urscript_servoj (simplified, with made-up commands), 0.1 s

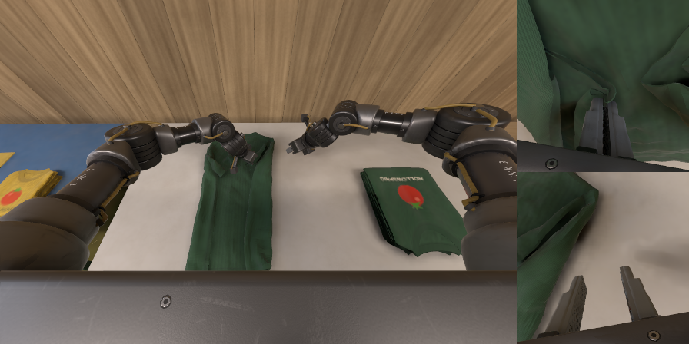R joints 82 32 -100 93 -46 -22 113, 637 -153 101, 45 27 -85, 50 -86 -1, 39. L joints 71 12 -91 72 -55 -26 108, 630 44 27, 35 -21 -91, 53 85 0, 3. Torso joints 775. Base. Head 0 55. Camera 122 0 660, 57 0 -82, 0 -100 0
right: servoj([1.4254, 0.5541, -1.7522, 1.6269, -0.8027, -0.3905, 1.9739])
right: rq_move(165)
left: servoj([1.2388, 0.2155, -1.5942, 1.2649, -0.9653, -0.4455, 1.8934])
left: rq_move(247)
set_torso([0.775])
set_base([0.000, 0.000, 0.0000])
set_head([-0.0007, 0.9614])

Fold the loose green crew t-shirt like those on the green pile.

left: servoj([1.2387, 0.2152, -1.5942, 1.2637, -0.9649, -0.4449, 1.8925])
left: rq_move(224)
